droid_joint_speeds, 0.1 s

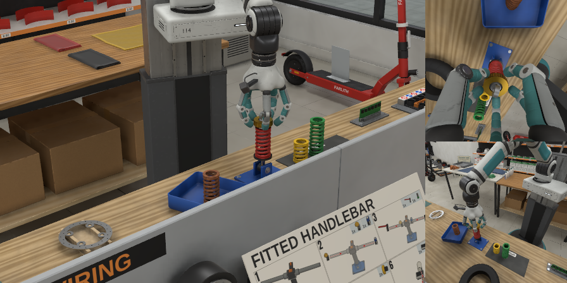R joints 0 46 78 0 55 -168, 699 0 168, 0 0 -100, -98 21 0, 52, tips 0 -33 147, 34 -11 147, 20 27 147, -21 28 147, -33 -10 147. Torso joints 818. Camera 2231 -593 878, -87 26 -42, 30 95 -2

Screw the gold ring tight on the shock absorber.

[0.00, 0.00, 0.00, 0.00, 0.00, 0.00, 0.73, 0.000, 0.022, 0.000, -0.022, 0.013, 0.000, -0.019, -0.024, 0.001, 0.010, -0.017, -0.001, 0.016, 0.005, 0.000, 0.000]
